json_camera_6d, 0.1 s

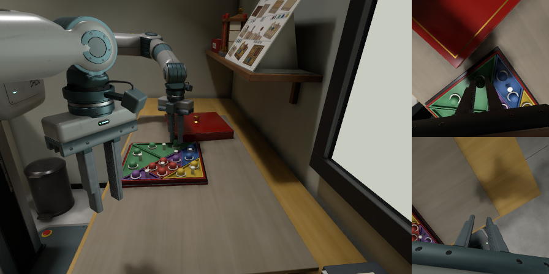R -180 111 423, -4 92 40, -55 31 -77, 31. L -117 11 926, -3 92 40, 92 18 -34, 24. Base. Camera 1247, 4 -92 -40
{"right": {"position": [-0.180, 0.111, 0.423], "rotation": [0.835, 0.253, -0.490, -0.549, 0.312, -0.775], "gripper": 0.031}, "left": {"position": [-0.117, 0.011, 0.926], "rotation": [0.387, -0.358, 0.849, 0.921, 0.184, -0.342], "gripper": 0.024}, "base": [0.000, 0.000, 0.000]}

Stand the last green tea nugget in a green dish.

{"right": {"position": [-0.180, 0.111, 0.423], "rotation": [0.834, 0.253, -0.489, -0.549, 0.313, -0.775], "gripper": 0.031}, "left": {"position": [-0.118, 0.011, 0.927], "rotation": [0.388, -0.357, 0.850, 0.921, 0.183, -0.344], "gripper": 0.021}, "base": [0.000, 0.000, 0.000]}
